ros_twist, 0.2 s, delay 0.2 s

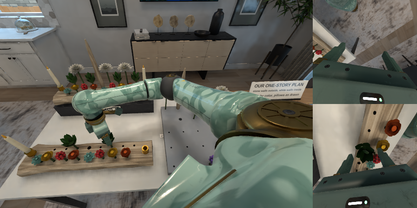R 468 -88 126, 0 0 -100, -98 17 0, 72. L 326 424 309, 0 0 -100, 0 100 0, 110. Base. Head -43 44. Camera 107 -56 605, 52 -49 -70, -68 -73 0

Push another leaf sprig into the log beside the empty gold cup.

right_twist: {linear: {x: -0.101, y: -0.158, z: 0.058}, angular: {x: 0.03, y: 0.02, z: -0.07}}
right_gripper: {position: 0.072}
left_twist: {linear: {x: 0.000, y: 0.000, z: 0.000}, angular: {x: 0.00, y: 0.00, z: 0.00}}
left_gripper: {position: 0.110}
cmd_vel: {linear: {x: 0.000, y: 0.000}, angular: {z: 0.00}}
head: {pan: 0.00, tilt: 0.00}
